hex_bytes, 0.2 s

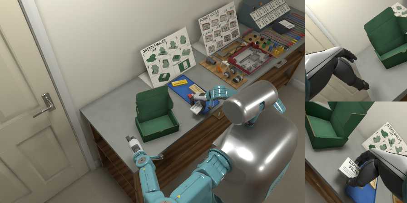R 281 1237 1000, 0 100 0, -77 0 64, 51, tips 16 14 124, 21 80 125, 4 80 125. L -82 1154 663, -7 91 40, 53 37 -76, 85, tips 15 3 124, 21 -96 125, 4 -97 125. Base. Camera 1336, 0 76 64, 100 0 0

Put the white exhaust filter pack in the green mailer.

ADB84678F7F57ED7069FC8008008008008008008008008008008008008008008001E4800800800800800800800800800800800800
